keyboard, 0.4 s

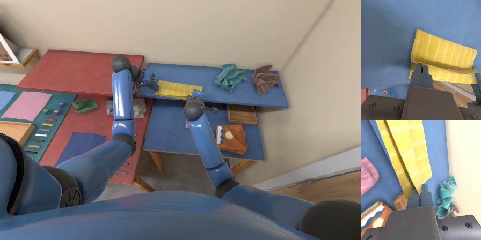R 93 595 501, 20 56 80, 13 -83 55, 6. L -125 591 552, 48 84 25, 87 -45 -17, 2. Base. Camera 1754, 0 86 52, 100 0 0

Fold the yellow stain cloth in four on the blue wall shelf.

R> f3 w3 x2 L> d1 f4 w3 q1 x2
